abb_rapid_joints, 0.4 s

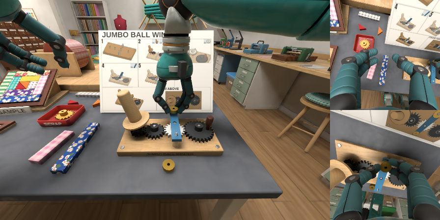R joints 77 26 -58 80 69 -97 135, 494 -23 72, 0 0 -100, 33 -94 0, 16, tips 0 -18 145, 12 16 147, -12 16 146. L joints 76 82 -62 135 -121 76 -6, 462 244 201, 58 1 -81, 11 -99 7, 31, tips 0 25 146, 12 -24 147, -12 -23 146. Torso joints 476. Base. Head 0 32. Camera 198 0 251, 85 0 -53, 0 -100 0
T_ROB_R: MoveAbsJ [77.1,25.8,-57.8,79.7,69.1,-96.8,134.8], vmax, fine, tool0;
T_ROB_R: g_MoveTo 16.5;
T_ROB_R: Set_thumb [0.0,-17.5,145.0];
T_ROB_R: Set_index [11.5,16.0,146.7];
T_ROB_R: Set_middle [-11.5,16.1,146.2];
T_ROB_L: MoveAbsJ [75.8,81.8,-61.6,135.0,-121.4,75.9,-6.1], vmax, fine, tool0;
T_ROB_L: g_MoveTo 31.4;
T_ROB_L: Set_thumb [0.0,24.9,145.6];
T_ROB_L: Set_index [11.5,-23.8,146.7];
T_ROB_L: Set_middle [-11.5,-23.4,146.4];
Set_torso [476.2];
Set_base [0.0,0.0,0.0];
Set_head [0.1,32.2];

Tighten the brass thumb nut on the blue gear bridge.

T_ROB_R: MoveAbsJ [75.0,24.2,-53.7,79.4,65.7,-99.6,164.5], vmax, fine, tool0;
T_ROB_R: g_MoveTo 23.3;
T_ROB_R: Set_thumb [0.0,-21.3,145.2];
T_ROB_R: Set_index [11.5,19.9,146.9];
T_ROB_R: Set_middle [-11.5,20.3,146.4];
T_ROB_L: g_MoveTo 31.5;
T_ROB_L: Set_thumb [0.0,25.0,145.6];
T_ROB_L: Set_index [11.5,-23.0,146.6];
T_ROB_L: Set_middle [-11.5,-23.2,146.3];
Set_base [0.0,-0.1,0.0];
